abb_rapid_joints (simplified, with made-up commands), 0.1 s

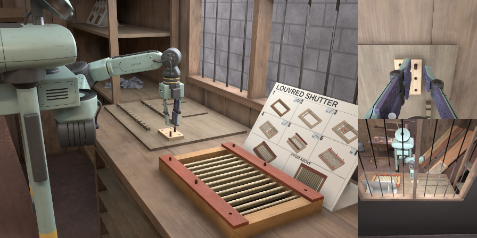R joints -81 102 73 112 -109 -101 55, 621 164 102, 0 -1 -100, -100 0 0, 22. Torso joints 616. Base. Camera 56 -994 541, 43 84 -32, 89 -46 1
MoveAbsJ [-81.0,102.1,72.9,112.4,-108.5,-100.7,55.0], v10, fine, tool0;
g_MoveTo 21.9;
Set_torso [616.4];
Set_base [0.0,0.0,0.0];

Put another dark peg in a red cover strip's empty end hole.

MoveAbsJ [-81.3,101.0,74.1,112.4,-106.6,-100.1,55.9], v150, fine, tool0;
Set_base [-0.1,-0.1,0.0];
